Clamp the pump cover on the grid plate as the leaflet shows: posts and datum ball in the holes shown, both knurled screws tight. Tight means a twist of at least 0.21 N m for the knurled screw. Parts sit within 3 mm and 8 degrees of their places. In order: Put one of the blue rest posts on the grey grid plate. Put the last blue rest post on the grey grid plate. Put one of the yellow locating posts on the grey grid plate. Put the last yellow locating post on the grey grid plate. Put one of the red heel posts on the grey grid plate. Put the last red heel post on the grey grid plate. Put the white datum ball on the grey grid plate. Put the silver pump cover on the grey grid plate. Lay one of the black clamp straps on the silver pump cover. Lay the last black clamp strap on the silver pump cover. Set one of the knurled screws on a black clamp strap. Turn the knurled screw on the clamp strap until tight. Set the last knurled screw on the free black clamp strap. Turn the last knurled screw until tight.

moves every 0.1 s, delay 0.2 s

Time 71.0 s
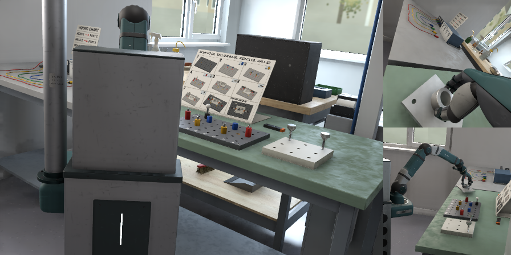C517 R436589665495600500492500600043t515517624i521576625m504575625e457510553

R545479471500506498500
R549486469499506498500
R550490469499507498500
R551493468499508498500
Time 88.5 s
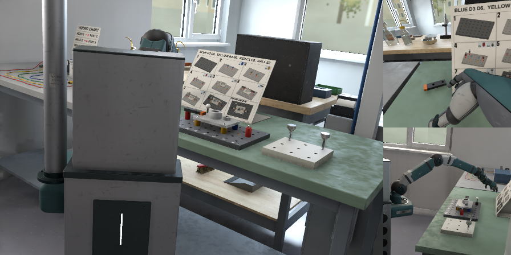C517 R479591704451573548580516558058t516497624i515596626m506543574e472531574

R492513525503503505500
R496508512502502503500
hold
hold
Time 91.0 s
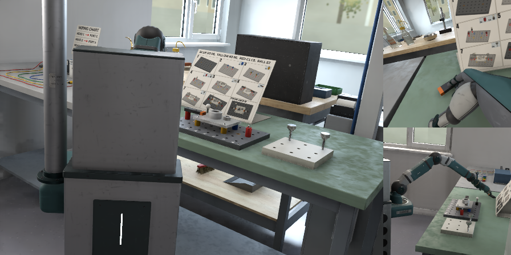C517 R464600696445563554580522556059t515497624i516598625m506543574e467525570

R493502488
R496501496i498498500
R497496499
R498488501499500500500
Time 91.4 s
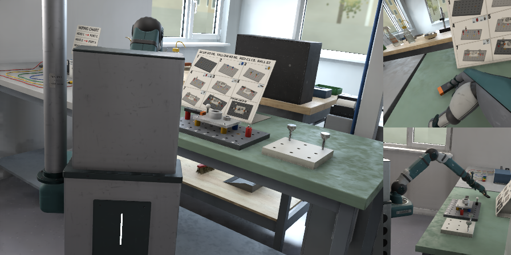C517 R461600687444563553579523557058t515497624i515596625m506543574e466519564

R498485501
R499490500i501500500
Ri502501500
hold
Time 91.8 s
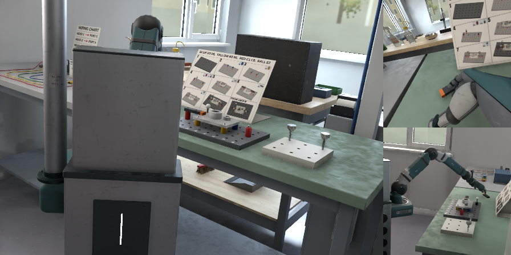C517 R461597687443564552579523557057t515497624i513595625m506543574e466518563

R500499501i501501500
R501496501499498498500
R502489502498496495500
R504486504497492491500
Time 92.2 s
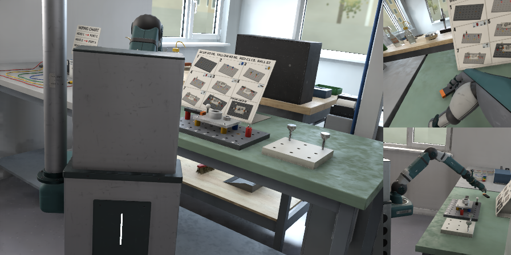C517 R461596687444565552579523557058t515497624i515596625m506543574e466517563

R506490505496490487500
R507496506496488486500
R506498506496487486500
R506499506495487486500
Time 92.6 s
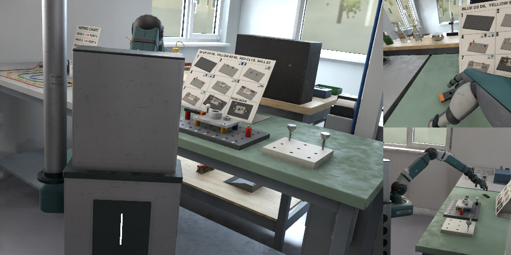C517 R463592688449575541573513567058t515497624i515596625m506543574e467518563

R506501506495487486500
R506502507495486486500t500512500i500488500
R506503506496486486500
R506503506496486487500t500512500i500489500
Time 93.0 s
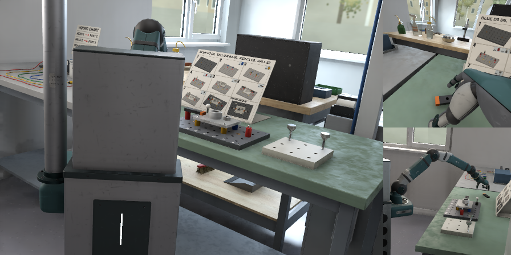C517 R465592690457586529563505577057t515497624i515596625m506543574e467521566

R506504506495486487500t500511500i500489500
R505504506495486487500t500511500i500488500
R505504506496486488500t500510500i500489500
R505505505496486488500t500508500i500495500
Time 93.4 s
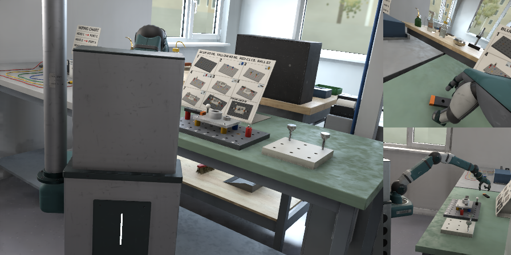C517 R468594693472595514544500590031t515514625i515577626m506543574e468527571

R506506505495485488500t500500499i500497500
R505508505495486489500t500504499i501492499m500500498
R504510505496488490500t500500499i500497500m500501500
R503509503498491493500t500506500i500494499m500500499
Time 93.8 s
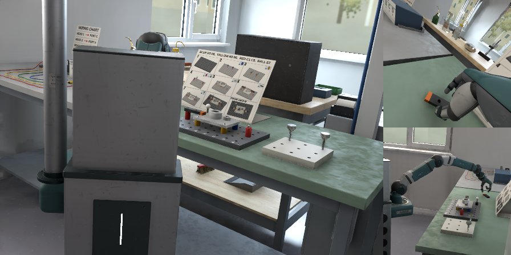C517 R471597694485599505527499596023t515520624i515572626m506543574e469531575

Rt499501501i499504500m500500501
Rm500500501
R500500500
Rt500499500
